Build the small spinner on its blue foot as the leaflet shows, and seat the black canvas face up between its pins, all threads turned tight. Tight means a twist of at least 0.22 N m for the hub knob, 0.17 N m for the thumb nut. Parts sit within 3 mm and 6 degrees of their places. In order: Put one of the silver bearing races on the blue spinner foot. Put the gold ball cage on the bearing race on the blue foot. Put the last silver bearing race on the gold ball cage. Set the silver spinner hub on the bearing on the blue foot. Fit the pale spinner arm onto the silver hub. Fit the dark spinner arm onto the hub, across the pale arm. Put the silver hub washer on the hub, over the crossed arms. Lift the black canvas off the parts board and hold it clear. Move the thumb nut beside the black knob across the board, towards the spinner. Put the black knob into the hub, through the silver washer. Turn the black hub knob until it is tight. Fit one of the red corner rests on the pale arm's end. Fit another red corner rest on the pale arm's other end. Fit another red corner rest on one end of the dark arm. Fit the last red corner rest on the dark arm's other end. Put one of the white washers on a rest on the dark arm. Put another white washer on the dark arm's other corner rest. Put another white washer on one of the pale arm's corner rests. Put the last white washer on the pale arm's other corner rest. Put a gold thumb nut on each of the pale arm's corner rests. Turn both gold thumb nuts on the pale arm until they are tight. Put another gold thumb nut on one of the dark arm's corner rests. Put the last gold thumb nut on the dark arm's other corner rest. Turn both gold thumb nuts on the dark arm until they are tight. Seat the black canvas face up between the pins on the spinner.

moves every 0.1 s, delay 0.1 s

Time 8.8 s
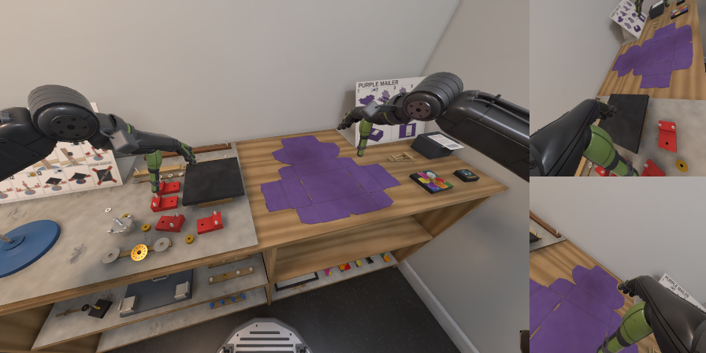C543 R566574366498598517479483596096t515488623i521606624m504606625r487607622l472604602e620548277 L441577333500600499448500415096t515512623i521394624m504394625r487393622l472396602e372549266 E500544

R510506486491503499500
R507504488493503499500
R505502491495502499500
R502500495
R501499498499500500500
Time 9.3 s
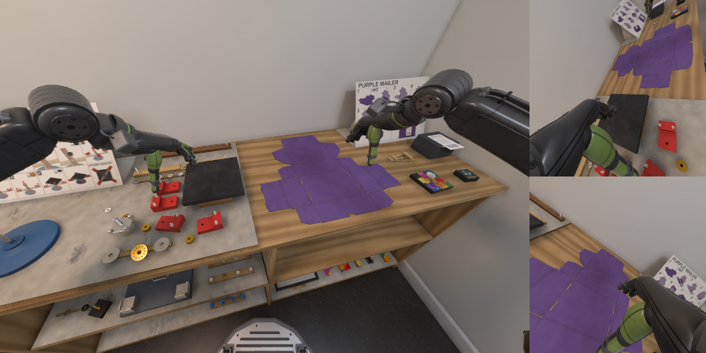C543 R571578359500600501485499599096t515488623i521606624m504606625r487607622l472604602e621547276 L441577334500600499448500415096t515512623i521394624m504394625r487393622l472396602e372550266 E500544

hold
hold
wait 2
R500498498
hold
hold
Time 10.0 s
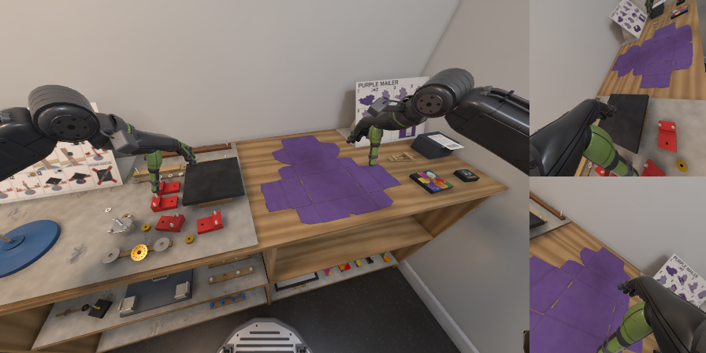C543 R572578358500600500485500599096t515488623i521606624m504606625r487607622l472604602e621547276 L441577333500600499448500415096t515512623i521394624m504394625r487393622l472396602e372549266 E500544

hold
B500500503
B500501513
B501502527
B501503542
B501504554
